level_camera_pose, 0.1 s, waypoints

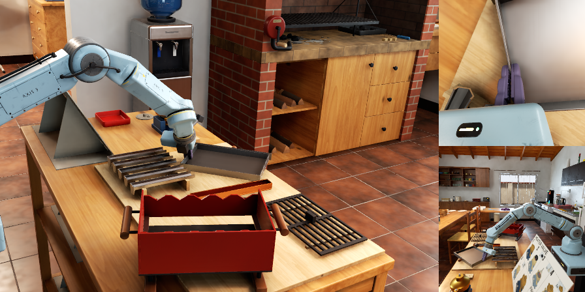R -72 626 1419, 12 88 46, 97 0 -25, 2. Base. Camera 657, 2 38 92, 100 -4 0
R482656605512588546597500475002 B500500500

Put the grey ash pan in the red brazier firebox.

R482656598502588547600501495000
